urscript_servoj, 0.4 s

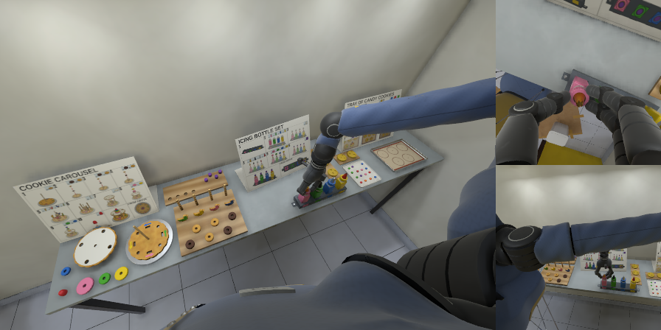R joints 96 66 -126 123 -62 -15 -153, 534 -410 121, 0 1 -100, 44 -90 0, 25, tips 0 -25 176, 15 22 178, -15 23 178. Torso joints 873. Base. Head -15 50. Camera 138 -20 884, 61 -16 -77, -26 -97 0
servoj([1.6676, 1.1506, -2.2013, 2.1519, -1.0743, -0.2563, -2.6725])
rq_move(214)
set_thumb([0.000, -0.025, 0.176])
set_index([0.015, 0.022, 0.178])
set_middle([-0.015, 0.023, 0.178])
set_torso([0.873])
set_base([0.000, 0.000, 0.0000])
set_head([-0.2600, 0.8738])

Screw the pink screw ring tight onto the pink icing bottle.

servoj([1.6105, 1.1666, -2.1259, 2.1456, -1.1051, -0.2617, -2.0122])
rq_move(239)
set_thumb([0.000, -0.012, 0.172])
set_index([0.015, 0.014, 0.175])
set_middle([-0.015, 0.013, 0.176])
set_base([0.000, 0.000, 0.0002])
set_head([-0.2574, 0.8738])
